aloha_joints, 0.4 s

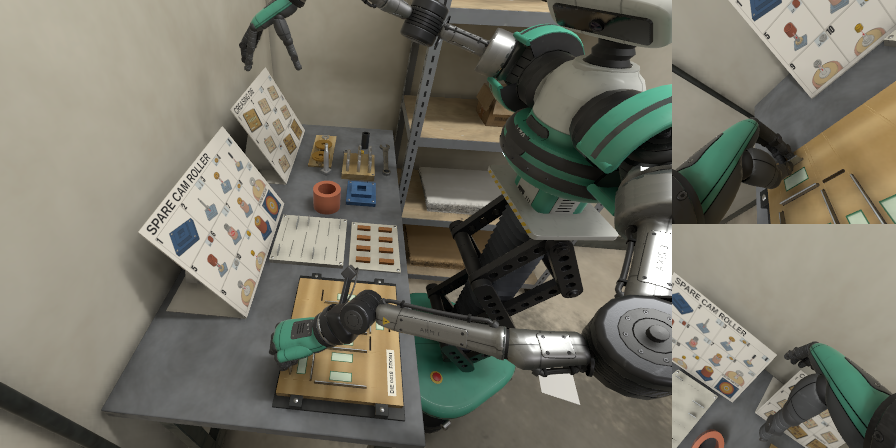R joints 106 24 -77 55 -107 82 -150, 656 -159 432, -3 1 -100, 100 0 -3, 96, tips 15 -12 123, 21 106 124, 4 106 125, -13 107 122, -28 104 102. L joints 53 60 -71 84 43 -37 37, 579 350 42, 11 6 -99, -99 6 -11, 0, tips 15 -40 124, 23 -52 125, 6 -52 125, -10 -43 56, -22 -42 51. Torso joints 363. Base. Camera 506 624 657, -1 -73 -68, -100 -1 3
[0.926, 1.045, -1.243, 1.474, 0.756, -0.637, 0.651, 0.00, 0.015, -0.040, 0.124, 0.023, -0.052, 0.125, 0.006, -0.052, 0.125, -0.010, -0.043, 0.056, -0.022, -0.042, 0.051, 1.851, 0.419, -1.350, 0.956, -1.869, 1.432, -2.618, 1.00, 0.015, -0.012, 0.123, 0.021, 0.106, 0.124, 0.004, 0.106, 0.125, -0.013, 0.107, 0.122, -0.028, 0.104, 0.102, 0.363, 0.000, 0.000, 0.000]

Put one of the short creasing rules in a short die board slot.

[0.919, 1.049, -1.242, 1.460, 0.794, -0.606, 0.633, 0.00, 0.016, -0.054, 0.119, 0.022, -0.044, 0.122, 0.006, -0.045, 0.122, -0.010, -0.044, 0.055, -0.021, -0.041, 0.052, 1.852, 0.420, -1.350, 0.957, -1.869, 1.432, -2.618, 1.00, 0.015, -0.012, 0.123, 0.021, 0.106, 0.124, 0.004, 0.106, 0.125, -0.013, 0.107, 0.122, -0.028, 0.104, 0.102, 0.363, 0.000, 0.000, 0.000]
